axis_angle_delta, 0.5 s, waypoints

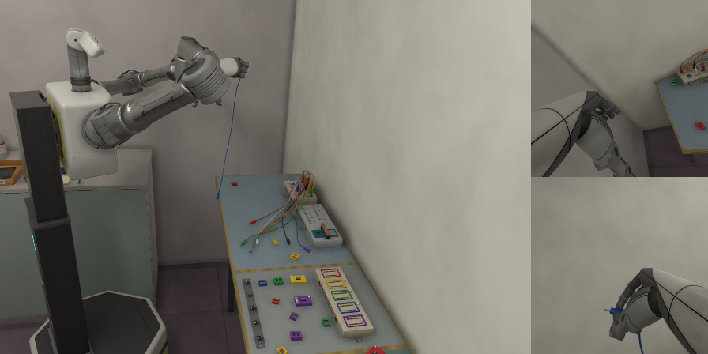R 585 -165 565, 80 44 -41, 60 -70 40, 0, tips 18 39 122, 20 60 124, 7 49 68, -11 47 60. L 636 224 334, 0 0 -100, -100 0 0, 104, tips 9 10 133, 25 -112 135, 7 -113 135, -11 -113 131. Base. Camera -235 -1563 901, 51 75 -42, 84 -54 5

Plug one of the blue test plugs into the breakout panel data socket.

right position: 0.0 -0.1 -0.1; rotation: -0.84 0.49 0.25 0.2; thumb: 0.1 1.1 -0.4; index: 0.2 -1.1 -0.6; middle: 0.0 0.0 0.0; ring: 0.0 0.0 0.0
left position: 0.0 0.1 0.0; rotation: 0.12 -0.95 -0.28 0.1
base: 0.0 0.0 0.0
